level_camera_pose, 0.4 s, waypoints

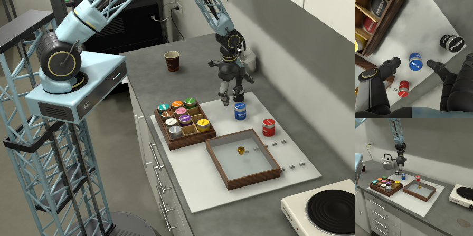R 126 1085 1693, 2 100 3, 59 -3 81, 67, tips 0 -46 176, 30 124 157, 0 44 178, -30 123 158. Base. Camera 1204, -6 57 82, 100 10 0
R532771673502600503559497581067t500500500i500500500m500500500r500500500 B500500500

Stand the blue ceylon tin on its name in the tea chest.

R540773671502600503560496580067i500499500m500501500r500501499
